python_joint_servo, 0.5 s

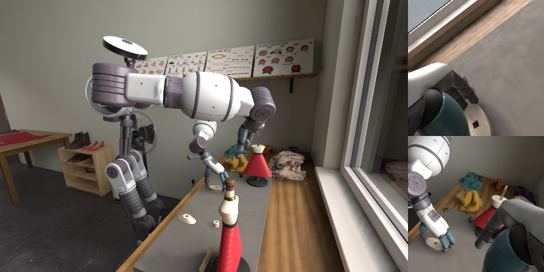R joints 108 57 -107 76 -43 75 120, 676 -357 1118, -29 7 -95, 26 97 -1, 32, tips 21 22 153, 22 94 155, 9 55 93. L joints 90 13 -117 105 30 -63 97, 554 -167 843, 0 1 -100, -94 35 0, 81, tips 21 -7 153, 30 -108 155, 5 -108 154. Torso joints 554. Base. Camera 639 -1113 1378, -14 96 -25, 99 14 -4
right.servo_j([1.884, 0.992, -1.875, 1.334, -0.743, 1.314, 2.102])
right.gripper.move(0.032)
right.move_thumb(0.021, 0.022, 0.153)
right.move_index(0.022, 0.094, 0.155)
right.move_middle(0.009, 0.055, 0.093)
left.servo_j([1.572, 0.223, -2.050, 1.828, 0.523, -1.106, 1.694])
left.gripper.move(0.081)
left.move_thumb(0.021, -0.007, 0.153)
left.move_index(0.030, -0.108, 0.155)
left.move_middle(0.005, -0.108, 0.154)
torso.move(0.554)
base.move(0.000, 0.000, 0.000)

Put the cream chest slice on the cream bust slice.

right.move_index(0.022, 0.093, 0.155)
right.move_middle(0.009, 0.054, 0.092)
left.servo_j([1.640, 0.249, -2.025, 1.875, 0.591, -1.115, 1.665])
left.gripper.move(0.066)
left.move_thumb(0.021, -0.019, 0.154)
left.move_index(0.030, -0.100, 0.155)
left.move_middle(0.006, -0.104, 0.154)
